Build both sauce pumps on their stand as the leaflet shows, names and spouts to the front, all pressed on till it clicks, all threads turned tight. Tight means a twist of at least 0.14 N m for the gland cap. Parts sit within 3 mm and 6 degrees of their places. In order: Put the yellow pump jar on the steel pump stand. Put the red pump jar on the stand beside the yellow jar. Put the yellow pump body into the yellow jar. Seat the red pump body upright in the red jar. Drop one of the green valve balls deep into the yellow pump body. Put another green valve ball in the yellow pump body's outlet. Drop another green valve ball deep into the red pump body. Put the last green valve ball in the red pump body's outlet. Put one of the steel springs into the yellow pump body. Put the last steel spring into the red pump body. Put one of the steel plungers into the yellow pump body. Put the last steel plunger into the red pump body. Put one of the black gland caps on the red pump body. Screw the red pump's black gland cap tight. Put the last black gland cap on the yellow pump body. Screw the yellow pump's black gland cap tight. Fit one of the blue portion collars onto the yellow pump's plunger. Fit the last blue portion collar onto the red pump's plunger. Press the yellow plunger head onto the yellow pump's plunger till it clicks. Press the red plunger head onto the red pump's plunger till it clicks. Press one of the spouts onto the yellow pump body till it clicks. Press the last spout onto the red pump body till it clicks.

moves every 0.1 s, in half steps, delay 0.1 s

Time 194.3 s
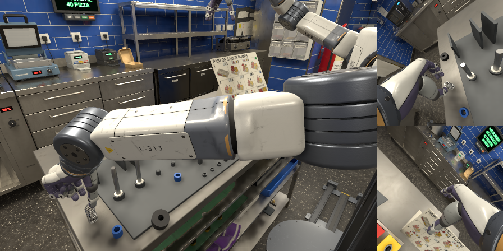C527 R534492499500600500414500552096t515488623i521606624m504606625r487607622l472604602e619490512 L441585335500600500586500449033t515477624i524430626m506430625r490460566l479461559e538520302

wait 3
L500500500
hold
hold
L502520499
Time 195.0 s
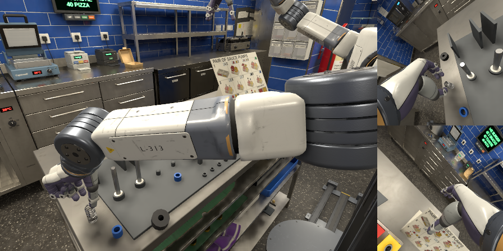C527 R534492499500600500414500552096t515488623i521606624m504606625r487607622l472604602e619490512 L441585335500600500586500449033t515477624i524430626m506430625r490460566l479461559e538520302

L504538499
L502546499
L500540500
L500526500
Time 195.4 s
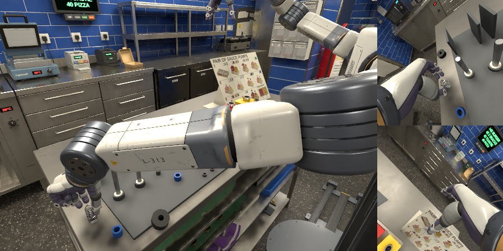C527 R534492499500600500414500552096t515488623i521606624m504606625r487607622l472604602e619490512 L441592334500600500586500449033t515477624i524430626m506430625r490460566l479461559e538522302

hold
hold
Lt500495500i500506500m500504500
hold
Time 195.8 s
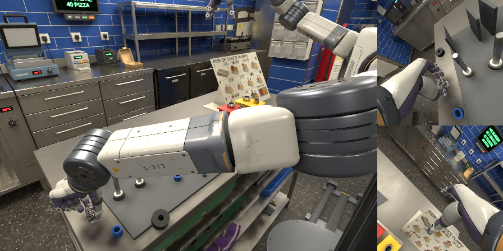C527 R534492499500600500414500552096t515488623i521606624m504606625r487607622l472604602e619490512 L442594334500600500586500449032t515477624i524430626m506430625r490460566l479461559e537523303

Lt500495500i500506500m500505500
Lt500496500i500506500m500505500
Lt500496500i500506500m500505500
Lt500496500i500506500m500505500
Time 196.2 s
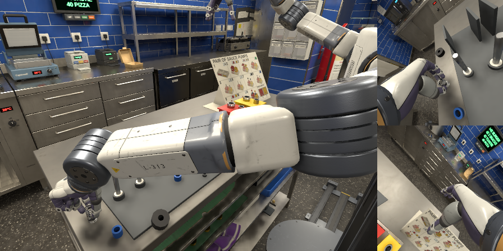C527 R534492499500600500414500552096t515488623i521606624m504606625r487607622l472604602e619490512 L442594334500600500586500449019t515471624i524438626m506436625r490460566l479461559e537523303

Lt500498500m500505500
Lt500501500i500501499m500505500
Lt501495499i499503499m500501500
Lt501489497i499505498m500501498r500500498l500500499
